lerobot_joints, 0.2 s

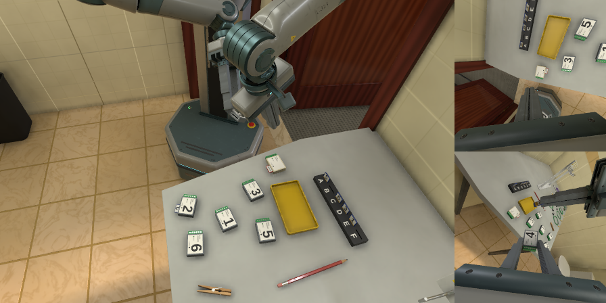R joints 100 -15 -104 112 -142 84 -125, 501 285 129, 71 40 -58, 69 -27 67, 39. L joints -54 139 42 90 120 -93 92, 554 409 166, -36 18 -92, 79 -46 -40, 1. Torso joints 613. Camera 1046 474 654, -58 -22 -78, -36 93 1
{"right_j1.pos": 99.9, "right_j2.pos": -15.0, "right_j3.pos": -104.3, "right_j4.pos": 112.1, "right_j5.pos": -142.0, "right_j6.pos": 84.1, "right_j7.pos": -125.5, "right_grip.pos": 31, "left_j1.pos": -53.5, "left_j2.pos": 138.6, "left_j3.pos": 41.6, "left_j4.pos": 90.4, "left_j5.pos": 120.1, "left_j6.pos": -93.3, "left_j7.pos": 92.4, "left_grip.pos": 1, "t1.pos": 612.6}

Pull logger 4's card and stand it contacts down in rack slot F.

{"right_j1.pos": 94.9, "right_j2.pos": -12.7, "right_j3.pos": -102.4, "right_j4.pos": 106.6, "right_j5.pos": -143.0, "right_j6.pos": 82.1, "right_j7.pos": -121.2, "right_grip.pos": 20, "left_j1.pos": -53.5, "left_j2.pos": 133.5, "left_j3.pos": 40.5, "left_j4.pos": 88.6, "left_j5.pos": 110.5, "left_j6.pos": -87.6, "left_j7.pos": 82.5, "left_grip.pos": 0, "t1.pos": 613.1}
